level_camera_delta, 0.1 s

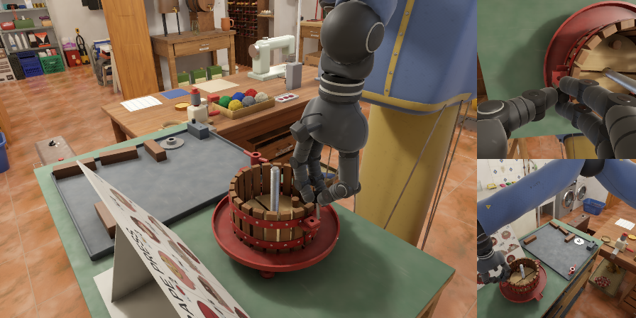R 130 326 446, -5 100 5, -52 -7 85, 0, tips 0 -10 174, 15 12 179, -15 9 177. Base. Camera 520, -2 49 87, 100 4 0

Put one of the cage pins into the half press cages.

R497503499500499509500t500505498i500496499m500497499 B500500500
